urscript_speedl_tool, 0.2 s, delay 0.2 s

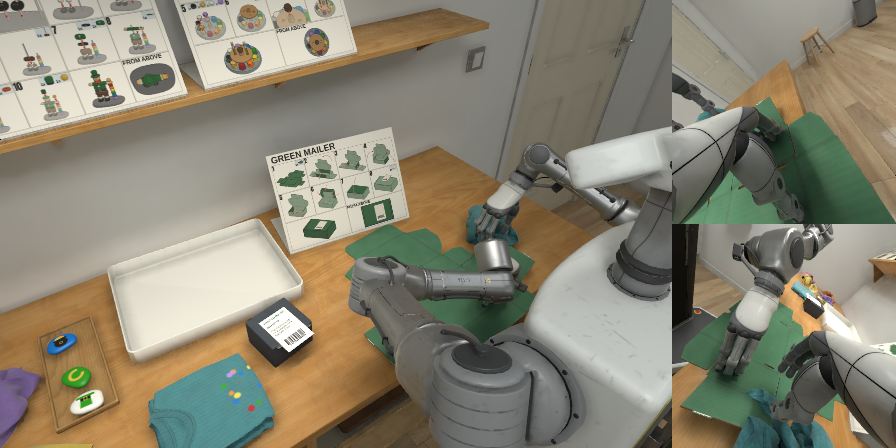R 437 853 1018, -2 100 -1, -85 -2 -52, 43, tips 14 22 134, 25 81 135, 7 81 135, -11 81 131. L 429 945 883, -4 100 6, -69 2 -73, 104, tips 9 10 133, 25 -113 135, 5 -113 133, -11 -113 131. Base. Camera 1780, -1 62 78, 100 2 0

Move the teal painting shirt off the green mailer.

speedl(in_tool([0.005, 0.003, 0.046, 0.05, 0.00, -0.05]), a=5) # right
rq_move(162) # right
set_thumb([-0.001, -0.014, 0.004]) # right
set_index([0.002, 0.005, 0.002]) # right
set_middle([-0.003, -0.007, -0.001]) # right
set_ring([0.000, 0.000, 0.000]) # right
speedl(in_tool([0.000, 0.000, 0.000, 0.00, 0.00, 0.00]), a=5) # left
rq_move(0) # left
set_thumb([0.000, 0.000, 0.000]) # left
set_index([0.000, 0.000, 0.000]) # left
set_middle([0.000, 0.000, 0.000]) # left
set_ring([0.000, 0.000, 0.000]) # left
set_base([0.000, 0.000, 0.00])
